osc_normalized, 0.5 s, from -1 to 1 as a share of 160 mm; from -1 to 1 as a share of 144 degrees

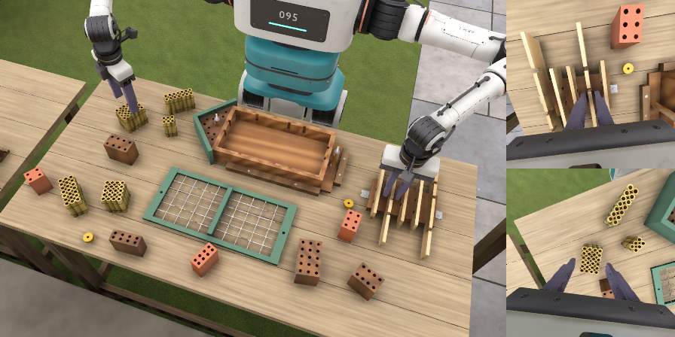R 339 -427 104, 0 0 -100, 47 88 0, 74. L 362 381 48, 0 0 -100, -1 -100 0, 21. Base. Camera 1034 201 1029, -53 -17 -83, -32 95 1

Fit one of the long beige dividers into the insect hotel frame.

[0.000, 0.000, 0.000, 0.000, 0.000, 0.000, -0.15, 0.001, 0.001, -0.055, 0.001, 0.001, 0.000, 1.00, 0.000, 0.000, 0.000]
